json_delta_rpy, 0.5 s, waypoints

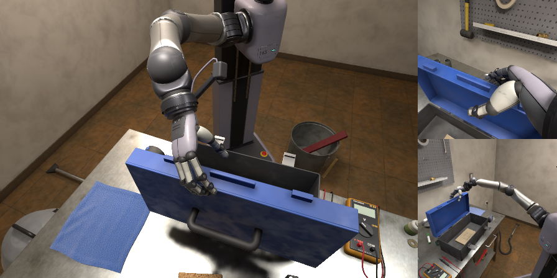R 642 -440 340, 45 47 -76, 75 -66 3, 68, tips 12 -1 104, 18 80 106, 3 80 105, -10 80 102. Camera 858 -530 693, -62 22 -75, 37 93 -3

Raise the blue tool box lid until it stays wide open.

{"arm": {"position": {"x": 20.8, "y": -18.4, "z": -30.0}, "rotation": {"roll": -19.6, "pitch": -1.5, "yaw": -2.2}, "grip": 0.83, "thumb": {"thumb_x": 0.1, "thumb_y": 0.7, "thumb_z": -0.3}, "middle": {"middle_x": -0.5, "middle_y": -0.1, "middle_z": 0.0}, "ring": {"ring_x": 0.0, "ring_y": -0.6, "ring_z": 0.0}}}
